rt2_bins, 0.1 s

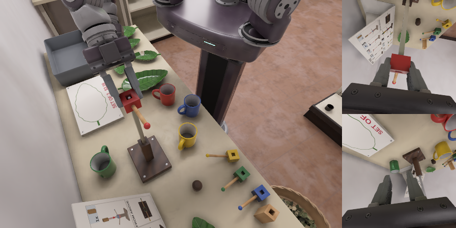R 367 -206 236, 50 50 -71, -70 71 1, 35. L 509 80 370, 24 67 -70, -94 34 0, 37. Base. Camera 644 333 694, -42 -38 -82, -65 76 -2

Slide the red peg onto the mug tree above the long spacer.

0 128 128 128 128 128 128 161 128 128 124 128 128 128 181 128 128 128
